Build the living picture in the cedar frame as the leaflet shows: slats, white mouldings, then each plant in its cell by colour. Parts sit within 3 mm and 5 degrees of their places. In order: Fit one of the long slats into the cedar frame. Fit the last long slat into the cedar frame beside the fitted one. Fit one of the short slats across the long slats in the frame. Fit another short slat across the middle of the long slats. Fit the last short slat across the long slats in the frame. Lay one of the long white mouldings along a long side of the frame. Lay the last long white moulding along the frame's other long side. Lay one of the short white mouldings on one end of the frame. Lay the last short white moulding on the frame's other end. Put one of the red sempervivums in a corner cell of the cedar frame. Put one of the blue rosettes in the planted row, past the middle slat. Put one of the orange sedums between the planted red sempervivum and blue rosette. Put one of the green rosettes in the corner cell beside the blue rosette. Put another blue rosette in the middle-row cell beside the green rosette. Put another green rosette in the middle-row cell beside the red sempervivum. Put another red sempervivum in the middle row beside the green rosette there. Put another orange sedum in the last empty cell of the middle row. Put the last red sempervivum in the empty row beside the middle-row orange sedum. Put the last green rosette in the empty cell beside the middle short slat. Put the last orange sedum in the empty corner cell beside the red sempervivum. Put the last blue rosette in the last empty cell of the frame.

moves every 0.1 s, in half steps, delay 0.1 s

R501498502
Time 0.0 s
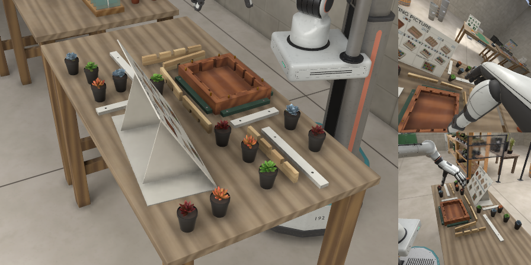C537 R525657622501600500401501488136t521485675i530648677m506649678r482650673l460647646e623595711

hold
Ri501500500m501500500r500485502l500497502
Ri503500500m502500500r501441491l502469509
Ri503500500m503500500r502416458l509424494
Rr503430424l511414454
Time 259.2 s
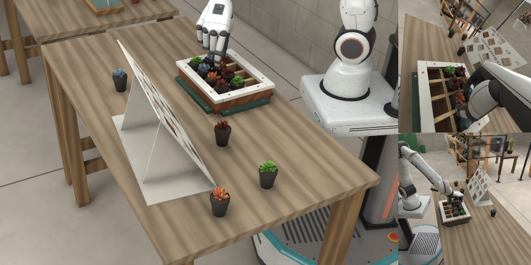C537 R524704624500600498471498404032t520529677i521602678m509563595r486559584l469557576e615596621

R499452420m500500508r500500503l500500504
R498474401m500500507r500500503
R498488394500500500500r500500503l500500502
R498496393r500500503l501500502
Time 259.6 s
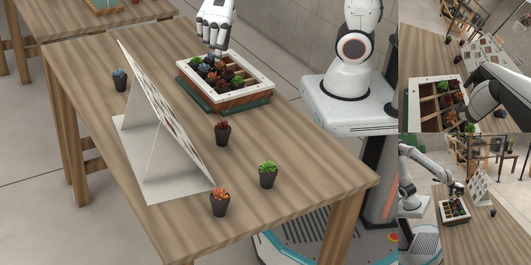C537 R524693609501600499471499404042t521522677i521610678m509562604r486558588l469557581e622595617

R499498392r500500503
R499500392r500500503l501499502
R498502393
R498504393r500499502
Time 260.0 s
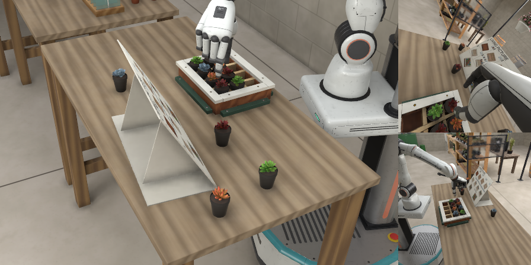C537 R524693586501600500471500404043t521522677i521611678m509562605r486558592l469557583e626595614

R497504391l501499501
R498506393
R498508394
R498512394
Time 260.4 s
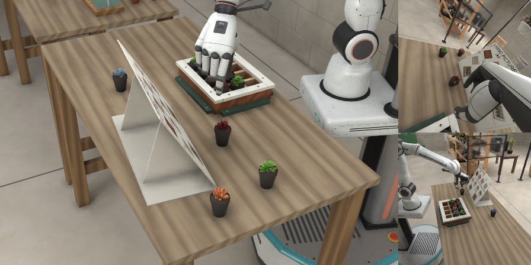C537 R524694562501600500471501404043t521522677i521611678m509562605r486557594l470555584e624595613

R498520401
R498534424
R499546456
R500540481
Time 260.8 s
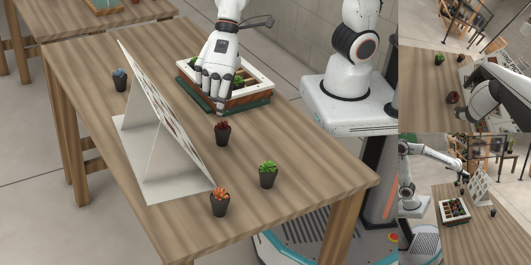C537 R524699542501600501471501404042t521522677i521611678m509562605r486557594l470555585e617596609

R501526496498500501500
hold
hold
hold
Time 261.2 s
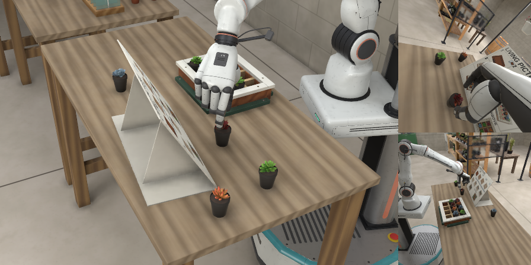C537 R524705539501600500471500404042t521522677i521611678m509562605r486557594l470555585e614597607

hold
R501500502
hold
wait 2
R501514504t500506500i500494500
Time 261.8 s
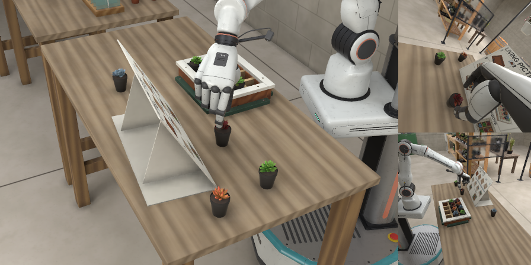C537 R524705539501600500471500404042t521522677i521611678m509562605r486557594l470555585e614597607

R501528504
R501536504t500506500i500494500
R501534502t500505500i500493500
R501526502t500504500i500493500m500500501
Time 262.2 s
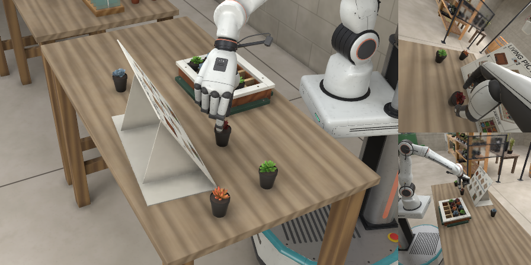C537 R524710539501600500471500404034t521528677i521605678m509562605r486557594l470555585e612597607

R501516502t500504500i500493500
Rt500505500i500493500
Rt500505500i500498500
Rt500503499i500495498m500500499r500500499l500500499
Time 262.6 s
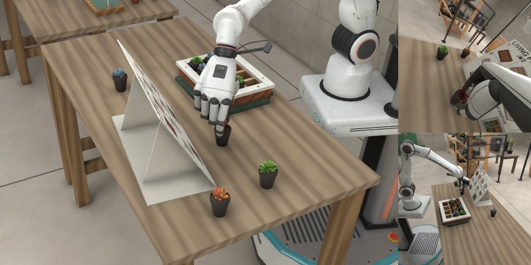C537 R523714539501600500471500404027t521532677i522599679m509562605r486557594l470555585e610598606

Rt501504499i501493498m500500496r500500496l500500497
Rm500499495l501500496
R503498501t501507499i500493499m500500495r500500496l501501496
Rm500500495r500500496l501501496
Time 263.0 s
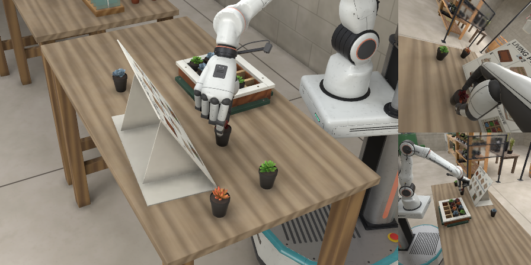C537 R523714539501600500471500404026t521532677i522597678m509562602r486557591l470555582e610598606

hold
R501490502m500500496r500501497l500501497
R501474504
R502454512m500501497r499502498l500501498
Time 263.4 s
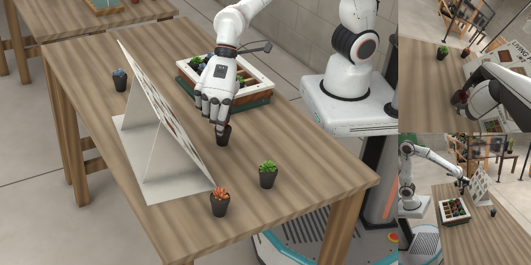C537 R524714539501600500471500404026t521532677i521597678m509562597r486557587l470557578e611598606

R505436526
R509426548
R514430574
R516438592
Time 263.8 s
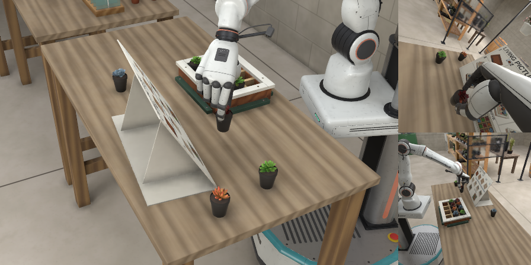C537 R524702544500600499471499404027t521532677i521597678m509563594r486559585l469558576e618596609

R516444598
R517446600
R519446600
R518450602
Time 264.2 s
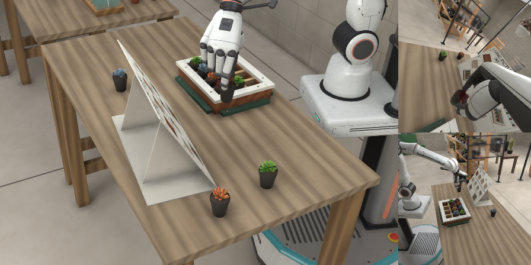C537 R527689564500600498471498404027t521532677i521597678m509563594r486559585l469558576e630595614

R518456604
R517468607t499506499r500501499
R518482608
R519492612
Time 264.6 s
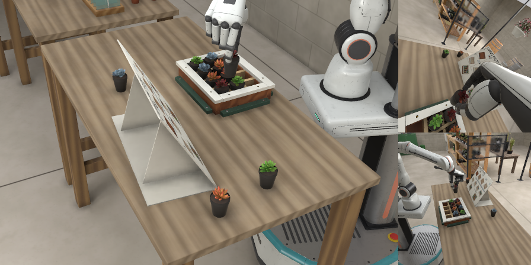C537 R531680586499600498471498404027t521532677i521597678m509563594r486559584l469558576e636595614

R519498612
R519506612
R518516610
R518534602
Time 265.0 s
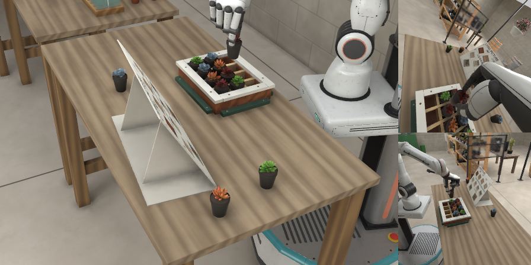C537 R534679610499600498471498404027t520532677i521597678m509563594r486559584l470558576e635595613

R514558593
R510572571
R507572542
R504558518
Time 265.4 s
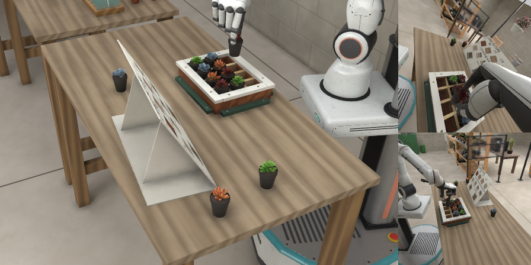C537 R537690629500600497470498405027t520532677i521597678m509563594r486559584l470558576e627595617

R503538508
R503518503
hold
hold
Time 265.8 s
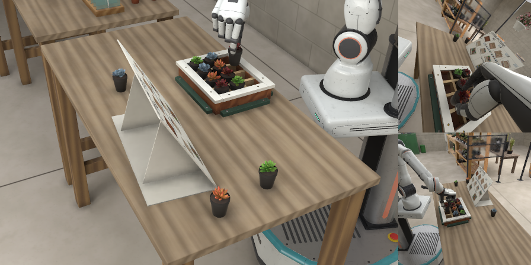C537 R537699632501600498471499404027t520532677i521597678m509563594r486559584l470558576e624595619

hold
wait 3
R499500498
hold
hold
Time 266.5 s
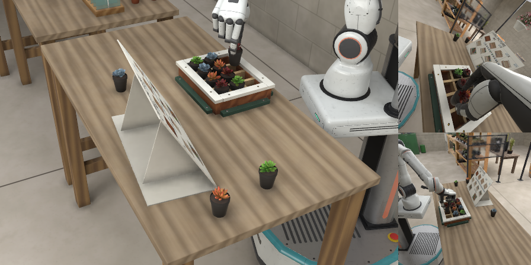C537 R537699632501600499471499404027t520532677i521597678m509563594r486559584l470558576e624595619

hold
R499512498
R499526496
R499536498499502498500
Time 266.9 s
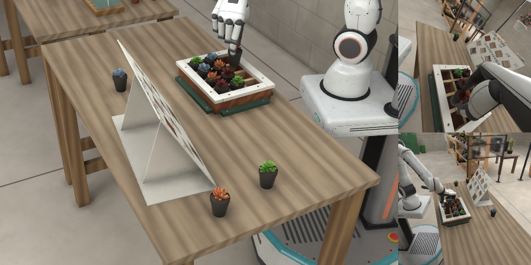C537 R537700632501600499471499404027t520532677i521597678m509563594r486559584l470558576e624595619

R502540499
R500536500500500500500
R500528500
R502520499
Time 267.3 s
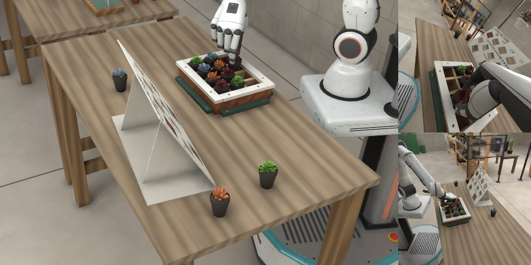C537 R537708631502600499470499405027t520532677i521597678m509563594r486559584l470558576e620596621

R502512499
hold
hold
Rt501505499i501495499
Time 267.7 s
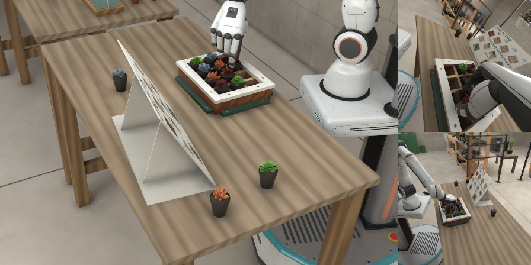C537 R537711631502600499470499405027t520532677i521597678m509563594r486559584l470558576e619596622

Rt500502500i500498500
R500496500t500499500i500501500
R501492502t500499500i500501500
R502480499t500498500i500502500
R502466499t500497500i500502500
R502444493t500495500i500507500m500500502r500499502l500500501
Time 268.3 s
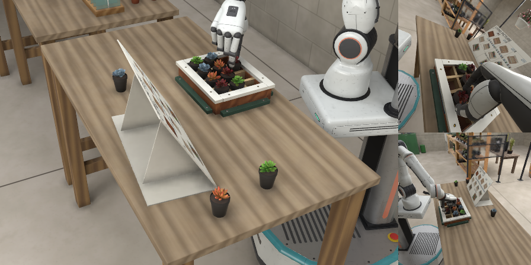C537 R537709631502600499470499405030t520530677i521599678m509563594r486559584l470558576e620596621

R503428480t501491500i500511500m500500503r500499503l500499502
R506432447t501494500m500499508
R508452414t501498500m500500508r500500503l500499502
R510474397m500500507r500500503l500500502
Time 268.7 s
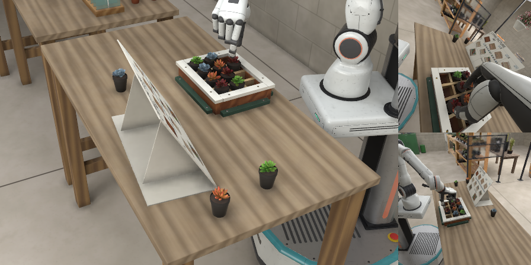C537 R537696626501600499470499405042t521522677i521609679m509562598r486558586l469557578e627595616

R509488390l500500502
R511498388r500500503l501500502
R511502388i500499500m500500501r500500503l501500502
R511502390r500500503l501500502
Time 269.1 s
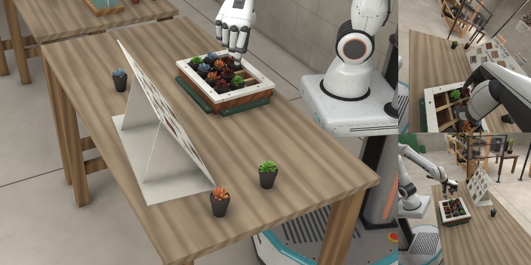C537 R540693603502600500470501405042t521523677i521611678m509562605r486558590l469556580e638595612

R511502388497500503500l500500502
R511502388r500499502l500500502
R511502388
R509504390l501499502
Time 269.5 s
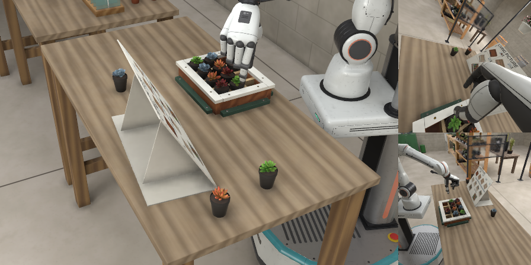C537 R543693579502600501470502404042t521523677i521610679m509562605r486558593l469556583e644595614

R511504388
R511502388
R511502388
R511502390
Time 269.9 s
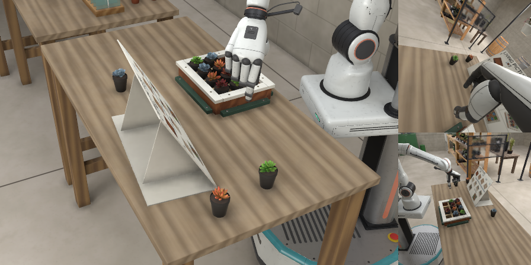C537 R545694555502600502471502404042t521523677i521610679m509562605r486557594l470555585e641595617

R509502390
R511504388
R511504388
R509502390
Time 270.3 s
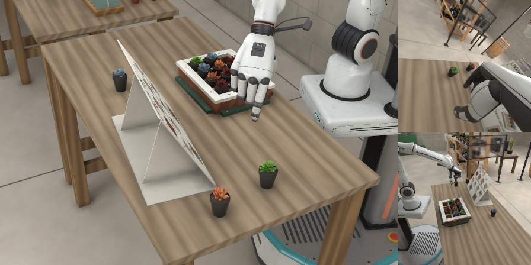C537 R548695531502600502470502404042t521523677i521610679m509562605r486557594l470555585e633595615

R509502390
R511506390
R512514396
R508532423
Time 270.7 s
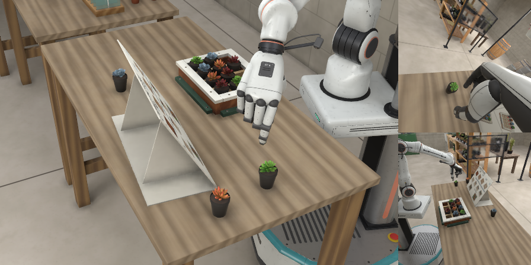C537 R550696507502600502470502405042t521523677i521610679m509562605r486557594l470555585e624595607

R504544452
R501540478
R500526494
R501512502
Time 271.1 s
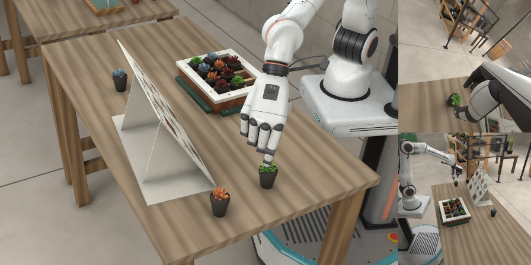C537 R552703494501600501470502404042t521523677i521610679m509562605r486557594l470555585e618597599

hold
hold
hold
hold
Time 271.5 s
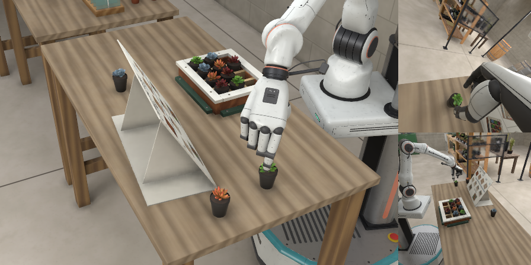C537 R552705494501600500470500405042t521523677i521610679m509562605r486557594l470555585e618597598

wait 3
R499514503499500503500t500506500i500493500
R499530504
R501538504t500506500i500493500
R501534502t500505500i500493500
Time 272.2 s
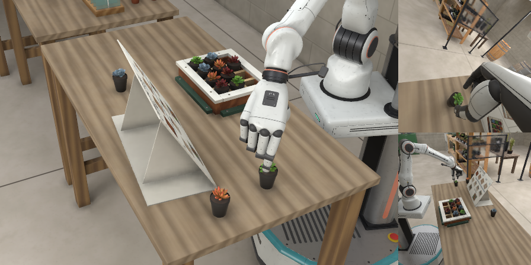C537 R551708494500600500470500404035t521527677i521605679m509562605r486557594l470555585e617597598

R501524502t500505500i500493500
R501514502t500505500i500493500
R501508504t500501499i500496499
Rt501505499i501494498m500500497r500500497l500500498
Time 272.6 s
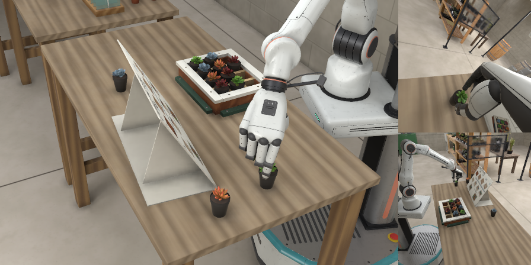C537 R551714494500600500470500404028t521532677i521599679m509562605r486557594l470555585e615598595

Rm500499495r500500496l501500496
R501498502t500506499i500495499r500500496
Rm500500495r500500496l501501496
Rm500500495r500500496l500501497
